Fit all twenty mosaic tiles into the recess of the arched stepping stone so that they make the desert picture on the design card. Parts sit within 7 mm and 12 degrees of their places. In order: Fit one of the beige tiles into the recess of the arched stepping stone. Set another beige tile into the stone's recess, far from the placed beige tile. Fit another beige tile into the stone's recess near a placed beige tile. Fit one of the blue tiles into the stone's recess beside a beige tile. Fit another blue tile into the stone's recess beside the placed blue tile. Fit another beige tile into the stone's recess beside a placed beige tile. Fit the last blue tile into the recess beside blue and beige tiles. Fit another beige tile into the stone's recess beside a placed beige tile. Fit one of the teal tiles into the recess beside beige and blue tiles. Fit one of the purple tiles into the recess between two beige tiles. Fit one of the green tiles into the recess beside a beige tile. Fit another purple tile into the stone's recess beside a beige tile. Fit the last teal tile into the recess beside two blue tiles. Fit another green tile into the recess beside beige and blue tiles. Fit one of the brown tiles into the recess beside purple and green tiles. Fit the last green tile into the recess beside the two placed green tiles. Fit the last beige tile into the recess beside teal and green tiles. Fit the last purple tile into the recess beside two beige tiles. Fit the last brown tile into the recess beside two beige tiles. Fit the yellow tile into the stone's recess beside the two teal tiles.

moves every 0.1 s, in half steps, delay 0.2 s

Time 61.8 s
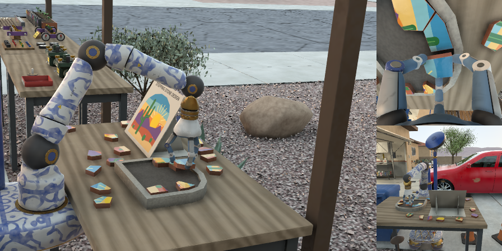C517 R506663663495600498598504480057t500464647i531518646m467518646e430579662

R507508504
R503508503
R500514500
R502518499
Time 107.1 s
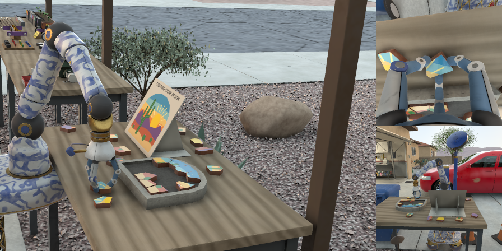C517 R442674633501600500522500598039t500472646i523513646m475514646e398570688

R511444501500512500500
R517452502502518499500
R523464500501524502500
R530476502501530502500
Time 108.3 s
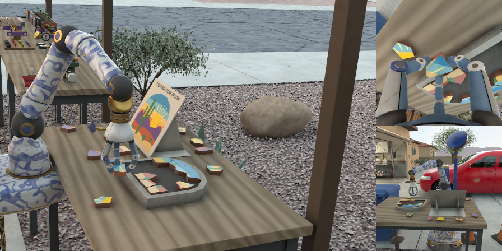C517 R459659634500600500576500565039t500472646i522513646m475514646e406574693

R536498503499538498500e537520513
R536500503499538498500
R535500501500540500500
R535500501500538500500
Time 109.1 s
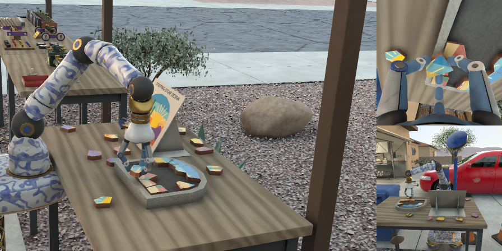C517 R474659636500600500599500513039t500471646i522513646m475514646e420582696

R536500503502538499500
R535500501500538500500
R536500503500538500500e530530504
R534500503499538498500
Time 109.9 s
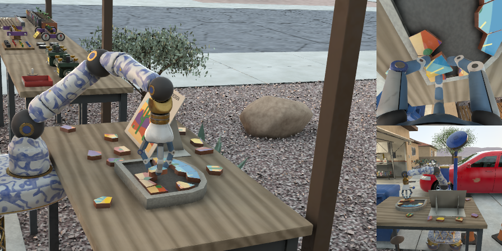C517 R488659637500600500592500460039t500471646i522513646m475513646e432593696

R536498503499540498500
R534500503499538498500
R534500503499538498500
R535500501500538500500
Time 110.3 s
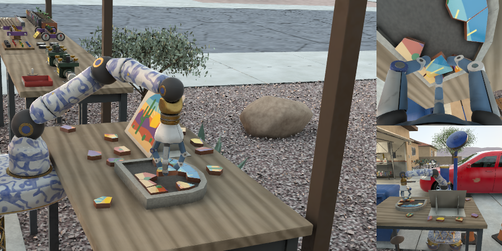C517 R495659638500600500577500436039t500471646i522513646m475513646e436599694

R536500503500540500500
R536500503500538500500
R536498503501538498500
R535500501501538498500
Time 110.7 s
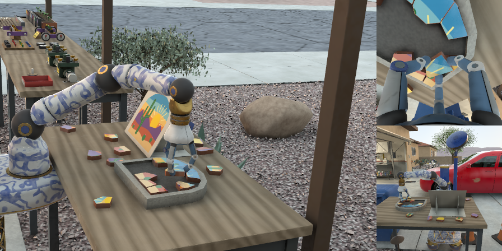C517 R503659638500600500556500417039t500471646i522513646m475513646e440605690

R534502501499538498500
R530506502500534500500
R528508503500530500500
R521510501500522500500
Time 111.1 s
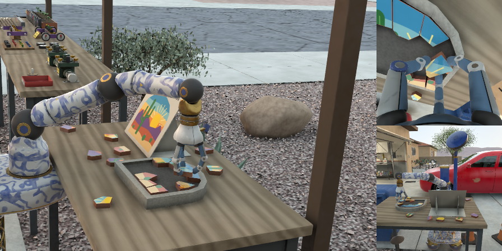C517 R510660639500600500532500405039t500471646i522513646m475513646e443611684

R515512500499516498500
R508510500501510498500
R504506501t500517493i483488492
hold
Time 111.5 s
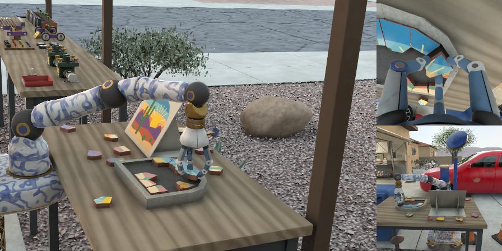C517 R513662639500600501519500402039t500471646i522513646m475513646e445614681

hold
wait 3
R500502500499498502500
R501506502
R501510502501498502500
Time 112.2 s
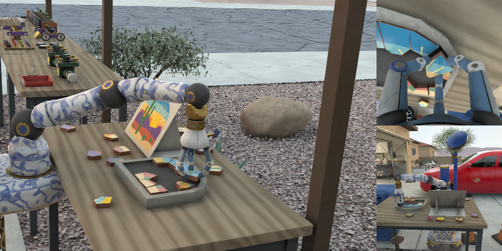C517 R513663639501600501519501402039t500471646i523513646m475514646e445615680

R499510502
R498510501
R500510500500498500500
hold
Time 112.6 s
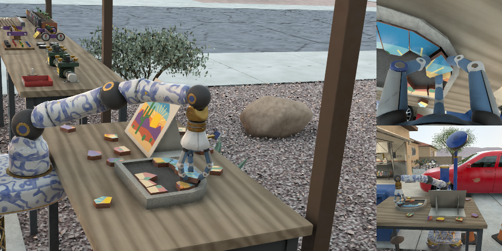C517 R513665639499600501520501402039t500471646i523513646m475514646e445615681

R500504500
R500500500
hold
hold
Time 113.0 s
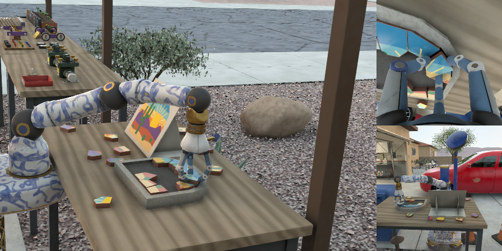C517 R513666639499600501521501402039t500471646i523513646m475514646e445616681

R500500500
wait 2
R500498500t500513495i487491494m515489493
Rt500504498i495497498m505496498
R500498500t500499500i501500500m499500500
Rt500499500i501501500m499501500
R500494500t500499500i502501500m499501500
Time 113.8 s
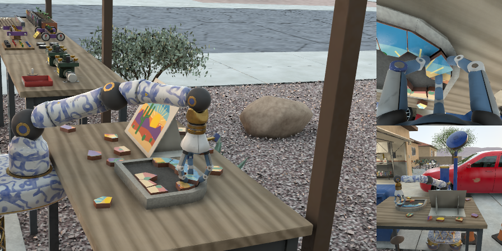C517 R513666639499600501521501402042t500470646i523513646m474514646e445616681

R500490500t500498500i502501500m499501500
R500482500t500495500i506504500m496503500
R498478501t500489500i511507500m491506500
R489480505500498500500t500486500i514509500m487508500e498490515
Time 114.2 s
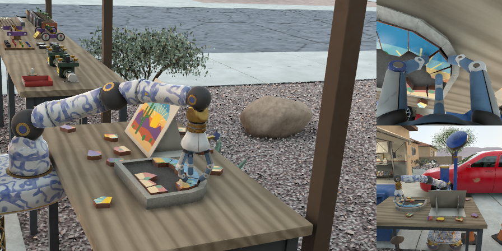C517 R513664639499600501521501402048t500467646i526515646m472516646e445616680

R480486510500494500500m490506500
R473490514500492500500
R467494515500492500500
R461498517500490500500
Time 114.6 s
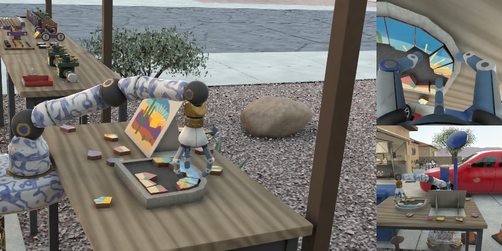C517 R510661641500600501524501403076t500453646i539523646m460523646e444612685

R458500520501488502500
R452498521501488502500
R449498524500486500500
R445498525500486500500
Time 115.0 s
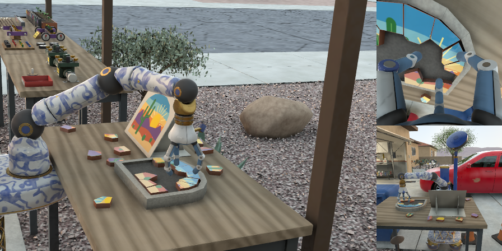C517 R501661645500600501532501405078t500453646i540524646m459523646e440604696

R441500528501484502500e467466553
R438500529501482502500
R434498532500482500500
R428498532498480501500
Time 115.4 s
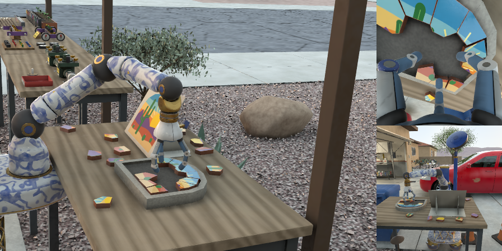C517 R489661650500600501543501410078t500453646i540524646m459523646e432595707

R425498537499480502500
R426498541501478502500e436458540
R429498544501478502500e433462537
R436500548501480502500e432464531
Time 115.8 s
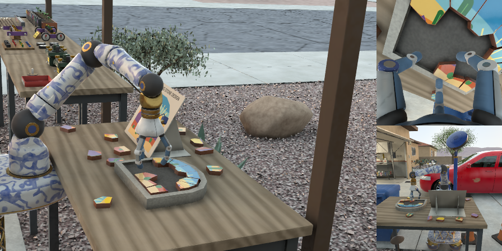C517 R474661658501600501556500417078t500453646i540524646m459523646e419585716

R445500550501480502500e433470527
R454498552501482502500e438476525
R460498552501482502500e442480524
R469498552500484500500e448484520
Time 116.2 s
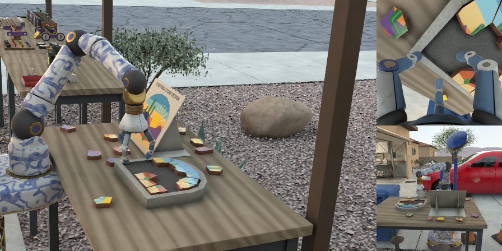C517 R461661668501600501567500426078t500453646i540524646m459523646e404579722

R472498551500486500500e451488519
R475498552501486502500e454492521
R476500556501484502500e456496522
R478500558502484499500e454500523
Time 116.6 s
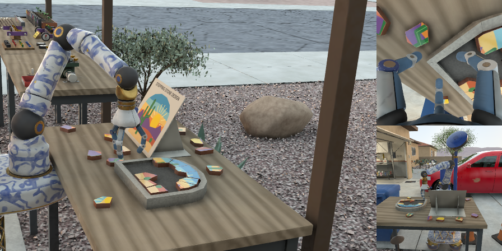C517 R455661679501600501575500434078t500453646i540524646m459523646e393576727

R477500560502484499500e455500525
R475500561500484500500
R474500565500482500500
R471500570501482502500
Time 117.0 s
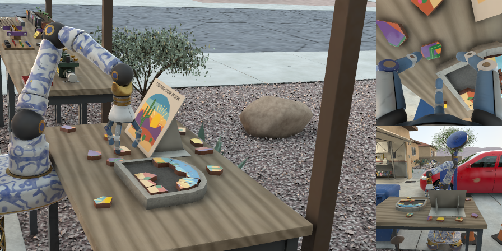C517 R450661691501600501583500444078t500453646i540524646m459523646e383576732

R470500574501480502500
R467500584502478499500
R464498590502476499500
R460500598502474499500
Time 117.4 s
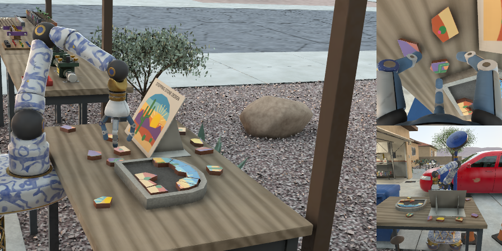C517 R443661707501600501590499456078t500453646i540524646m459523646e370578738

R460500604500472500500
R458500605500470500500
R458500607502470499500
R459500609502472499500
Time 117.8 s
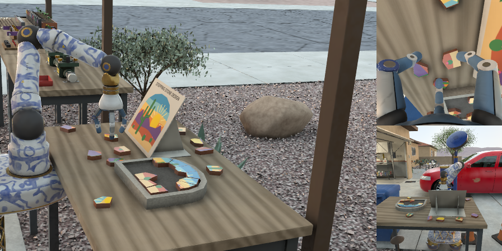C517 R434661729502600500597498475078t500453646i540524646m459523646e355583743

R457500609502472501500
R457500607502470501500e457518503
R458500607502470499500
R459500610502470499500
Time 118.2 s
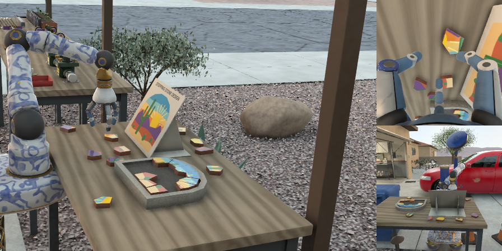C517 R425661751502600501600498496078t500453646i540524646m459523646e344587744

R459500610502472499500
R458498611502472499500
R459498609502472499500e489518513
R462500606502470499500e497520519
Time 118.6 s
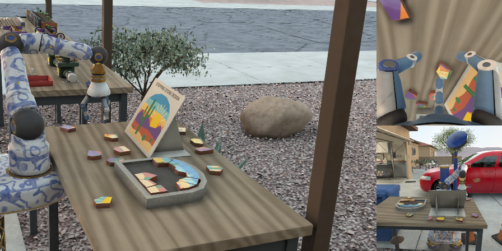C517 R416661774502600501599497517078t500453646i540524646m459523646e338590745

R470502602500470500500e508518523
R488500592502472499500e522516527
R509500580502472501500
R536500563502472499500
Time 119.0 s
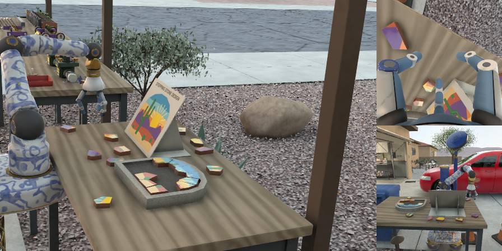C517 R409661795503600501593497537078t500453646i540524646m459523646e339595750

R561500548502472499500
R582498534502472499500e577512533
R595498522502474499500e583516531
R600500516502474499500e588516528
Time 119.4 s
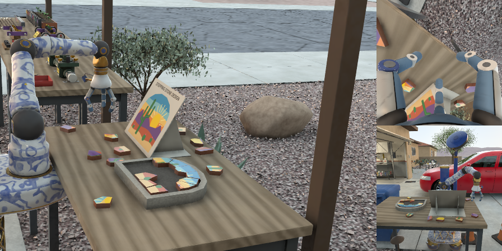C517 R419661806503600501583497555078t500453646i540524646m459523646e352597757

R601500514502476499500e591518523
R599500513501476498500e592522519
R597500513501476498500e592526512
R590500511501478498500e589524507
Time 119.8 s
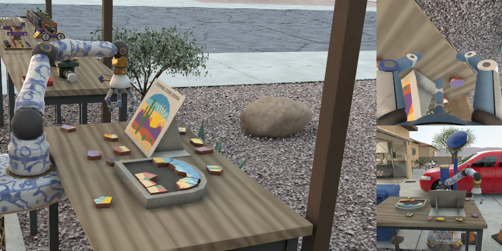C517 R440661809503600502572497570078t500453646i540524646m459523646e371602762

R586500510501480498500e588528505
R575500511502482499500
R569500510502482499500
R560500509501484498500
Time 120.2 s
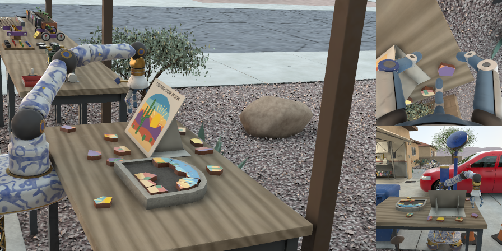C517 R457661812503600502560496580078t500453646i540524646m459523646e390608763

R552504509499488498500
R544512509500490500500
R537518507502492499500
R520514505502496499500
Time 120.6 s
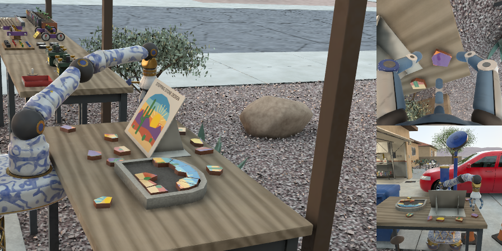C517 R468662814503600502552497585078t500453646i540524646m459523646e406615761

R507510504
hold
R501502502
hold
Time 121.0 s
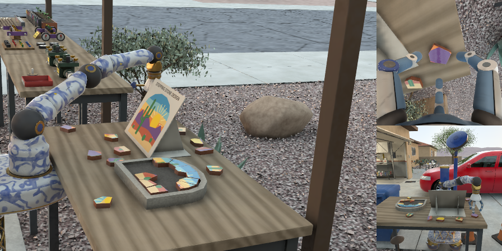C517 R471665814503600503551496586078t500453646i540524646m459523646e409618760

hold
hold
R499510498t500505500i496497500m504498500
R498522499
R496532501499498502500t500505500i496497500m504498500
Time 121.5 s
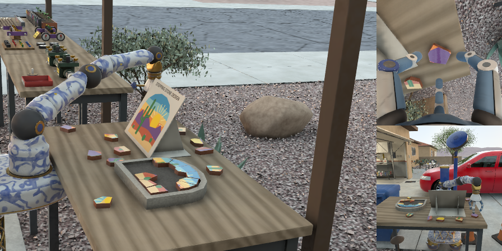C517 R471665815504600503551496586078t500453646i540524646m459523646e409618760

R496538501t500505500i496498500m504498500
R498538501i496498500m504498500
R496530499t500504500i496498500m504498500
R498518499t500504500i496498500m504497500
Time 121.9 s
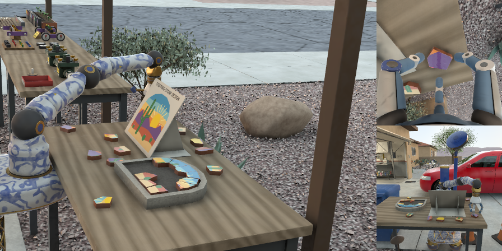C517 R471672815502600502550497587066t500460646i535520646m464521647e407620762

R500508500t500504500i496498500m504497500
Rt500504500i496498500m504497500
R500500500t500504500i496498500m504498500
Rt500504500i496498500m504498500
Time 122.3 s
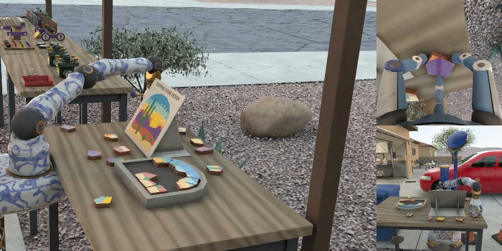C517 R470676815502600502550497587055t500465646i531518646m469518647e405620763

Rt500504500i496498500m504498500
Rt500502499i497498499m504498499
Rt500508497i489493496m512493495
Rt500515495i481489492m520488491
Rt500517494i479488490m522487490
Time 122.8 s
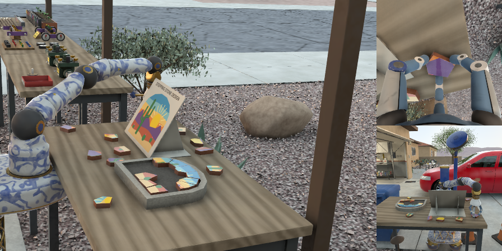C517 R470676815502600502550497587049t500468646i528516646m471516647e405620763

Ri479490491
R500496500
R499490498i480491492
R499476496
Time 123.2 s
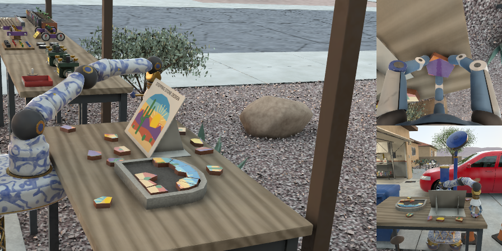C517 R470676815502600502550497587045t500470646i526514645m472516646e405620763

R495460495
R488444493500504500500
R479438491500508500500e485474498
R462446490501512502500
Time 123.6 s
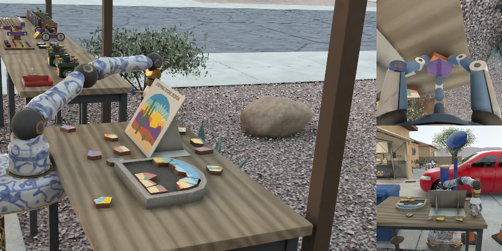C517 R469670814502600502550497586045t500470646i526514645m472516646e405616761

R450462491499516502500i480492492
R442478491498520501500
R437492490498522501500
R428496488500524500500
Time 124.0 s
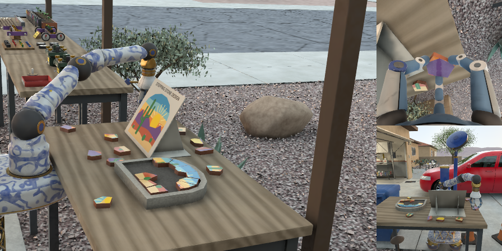C517 R461660812502600502559497581045t500470646i526514645m472516646e394609762

R422498488498528501500e410474504
R413498486498530501500e407478500
R408500488498532501500e407480494
R405498486498534501500e410480487
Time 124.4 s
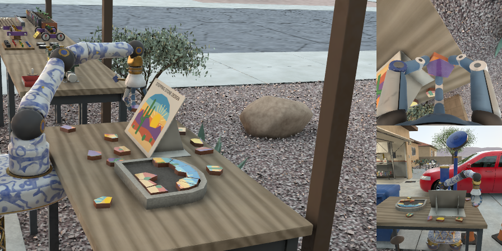C517 R446660810502600502573497569045t500470646i526514645m472516646e375603763

R403498487498534501500i479493492m522487490e410482483
R405498484498536501500e414486480
R406498482498536501500e417490477
R420498474498536501500e427492474
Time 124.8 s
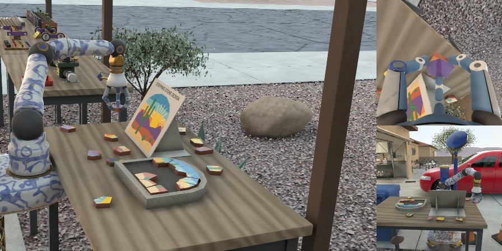C517 R423660806502600501589498546045t500470646i525515645m472515646e356598759

R438500463498538501500e437494474
R463500448499538502500e452494476
R487498437498536501500
R514498424498538501500
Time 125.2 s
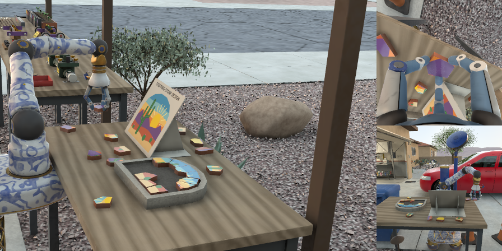C517 R411660800502600500597498523045t500470646i525515645m472515646e342597753

R534500410498538501500
R546500403498538501500e507492496
R551498399498540499500e513496503
R553498397498540499500e522494504
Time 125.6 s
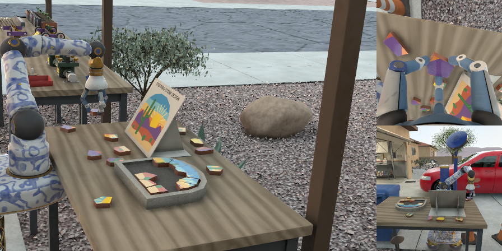C517 R414660783501600499600499496045t500470646i525515645m472515646e340594750

R555498396498540499500e529492507
R554498394498540499500e538494510
R555498396496540499500
R555500396496540499500m523489490
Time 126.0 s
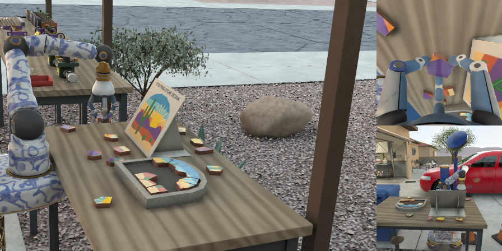C517 R427660759501600498593498464045t500470646i525515645m472515646e346592751

R555500396498540499500
R555498396497540497500
R555498396497540497500e571498508
R555498398497538497500e578498504
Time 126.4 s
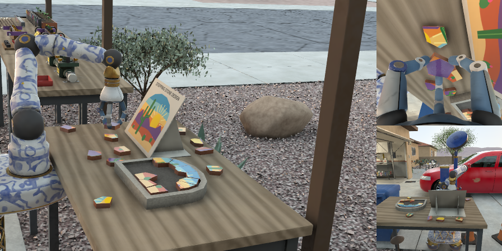C517 R437660740501600497581498441045t500470646i525515646m472516646e358590752

R553498399498538499500e582496498
R550498403498538499500e583496492
R549498406497536497500e582498488
R548498410497534497500e581500484
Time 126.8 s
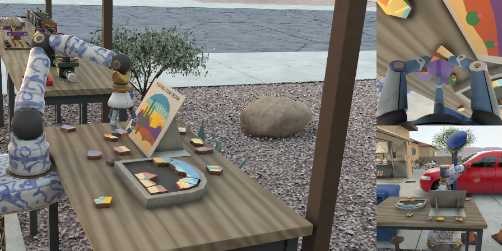C517 R448660719500600496561497421045t500471646i525515646m472516646e375589751

R547498413497532497500e580502480
R543498416497528497500e576502475
R542498418498524499500e573502470
R543500420498520499500e571504464
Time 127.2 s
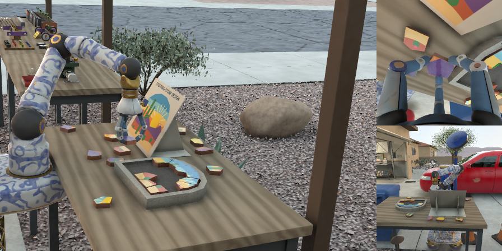C517 R458660700501600495540495408045t500471646i525515646m472516646e392589747

R543500420499518498500e570504460
R541498421499512498500e565504457
R539498421499508498500e562506454
R541500421
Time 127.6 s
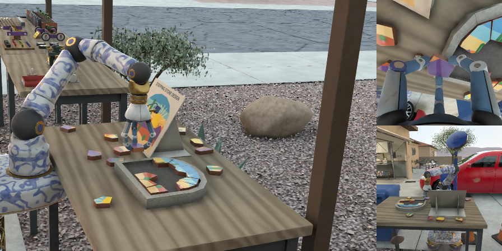C517 R467660683500600494526494404045t500471646i525515646m472516646e407589738

R541498421
R541498421
R541498421
R541500421e555522442
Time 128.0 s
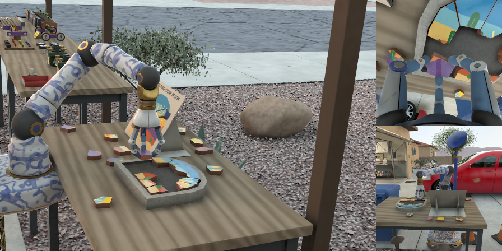C517 R475659667500600494524494403045t500471646i525515646m472516646e420591726

R541500421e554526440
R543500420e548526433
R542498418t499514495i480493492e544526426
R541500421e540530425
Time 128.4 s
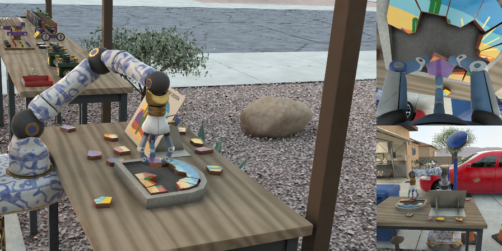C517 R484659650500600494524494403045t500471646i525515646m472516646e432596712

R538502426
R531508440
R523514456
R513514478
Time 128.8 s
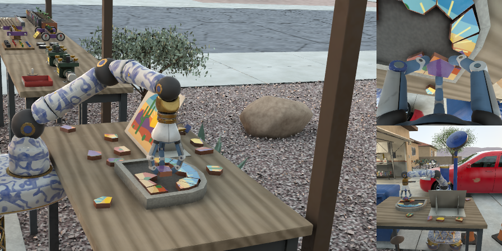C517 R493660634500600494524494403045t500471646i525515646m472516646e439603696

R506510490
R501504498498502499500
hold
hold
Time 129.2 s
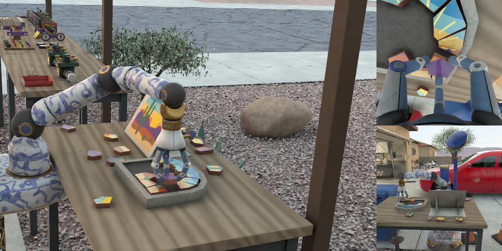C517 R495663629501600494524494403045t500471646i525515646m472516646e440605693

hold
hold
R502500499499498498500
R504502499
